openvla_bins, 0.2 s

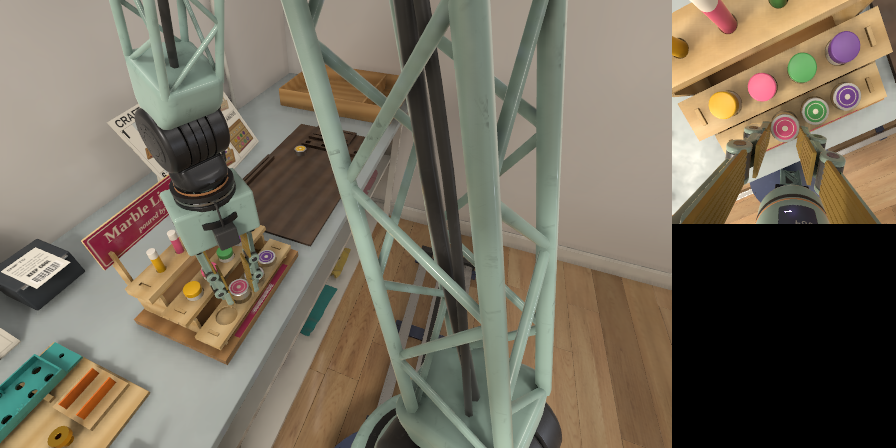R -194 123 662, 0 72 70, 82 -40 41, 40. Base. Head -38 44. Camera 1443, 0 -72 -70

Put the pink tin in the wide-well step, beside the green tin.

128 128 128 128 128 128 44 128 128 128 128 128
